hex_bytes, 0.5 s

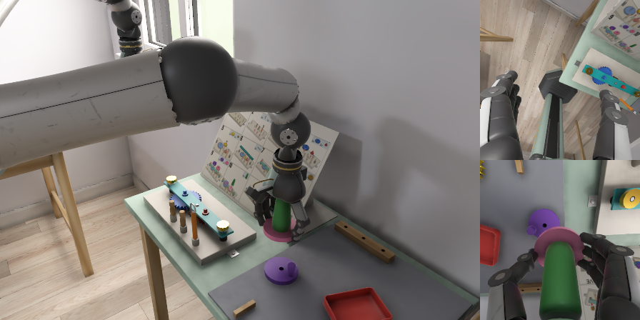R 89 515 657, -2 100 3, -62 -4 78, 68, tips 0 -44 145, 23 39 146, 0 42 146, -23 34 146. L -294 352 1017, 0 100 0, 84 0 -55, 126, tips 0 76 145, 23 -74 147, 0 -74 147, -23 -74 147. Base. Camera 1422, 0 47 88, 100 1 0

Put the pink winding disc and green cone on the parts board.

42A57B95E7FA7FB85C9378008008008008008008008008008008008008097FB804800800800000800800800800800800800800800800800800800800800
